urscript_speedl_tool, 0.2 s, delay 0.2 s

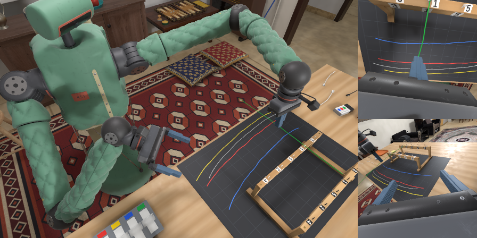R 3 550 318, 92 31 -23, -24 0 -97, 110. L 372 613 493, 7 99 -13, -87 0 -48, 0. Camera 1586, -1 76 65, 100 1 0

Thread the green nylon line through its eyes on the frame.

speedl(in_tool([0.000, -0.001, 0.001, 0.00, 0.00, 0.00]), a=5) # right
rq_move(0) # right
speedl(in_tool([0.011, -0.009, 0.003, 0.00, 0.00, 0.00]), a=5) # left
rq_move(254) # left
